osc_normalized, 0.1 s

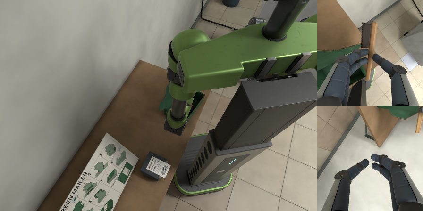R 548 -175 1026, 15 78 -61, -34 62 71, 4, tips 0 -11 145, 12 11 147, -12 10 146. L 395 24 1046, 45 3 -89, 20 -98 7, 7, tips 0 13 146, 12 -11 147, -12 -12 146. Base. Camera -374 395 2043, 48 -7 -88, -17 -99 -1

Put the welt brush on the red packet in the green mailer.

[0.000, 0.000, 0.000, 0.000, 0.000, 0.000, 0.94, 0.000, 0.000, 0.000, 0.000, 0.000, 0.000, 0.000, 0.000, 0.000, -0.119, 0.044, -0.090, 0.073, 0.059, -0.110, 1.00, 0.000, 0.000, 0.000, 0.000, 0.000, 0.000, 0.000, 0.000, 0.000, 0.000, 0.000, 0.000]
